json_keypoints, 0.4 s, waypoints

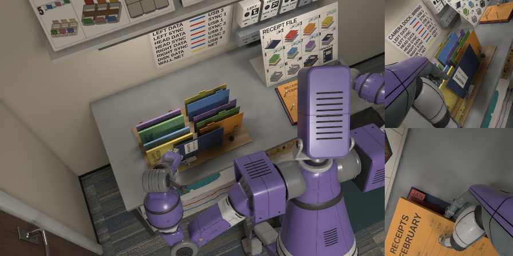R 507 -322 52, 31 74 -60, 2 -64 -77, 24, tips 15 29 125, 24 68 126, 6 68 126, -10 41 65. L 240 420 301, 0 0 -100, -86 51 0, 96, tips 15 12 123, 21 -106 124, 4 -106 125, -13 -107 122. Base. Camera -187 447 1432, 45 -11 -89, -30 -95 -4
{"right": {"points": [470.3, -410.1, 124.3, 506.5, -307.8, 68.5, 507.5, -335.7, 35.1], "thumb": [15.4, 29.5, 124.5], "index": [23.9, 68.1, 125.7], "middle": [6.1, 68.1, 125.7], "ring": [-9.9, 40.6, 65.4]}, "left": {"points": [240.2, 420.2, 421.3, 190.3, 449.4, 301.2, 290.4, 390.8, 301.4], "thumb": [15.1, 12.0, 123.1], "index": [21.1, -105.7, 124.2], "middle": [4.0, -106.2, 125.3], "ring": [-12.5, -106.9, 121.5]}, "base": [0.0, 0.0, 0.000]}

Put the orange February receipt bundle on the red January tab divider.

{"right": {"points": [470.9, -412.4, 135.4, 506.7, -321.4, 63.1, 507.4, -350.6, 37.2], "thumb": [15.6, 29.6, 124.6], "index": [23.9, 62.0, 125.1], "middle": [6.1, 64.1, 125.1], "ring": [-9.9, 40.4, 65.8]}, "left": {"points": [239.7, 420.4, 421.4, 189.9, 449.6, 301.3, 290.0, 390.9, 301.5]}, "base": [0.0, 0.3, 0.000]}
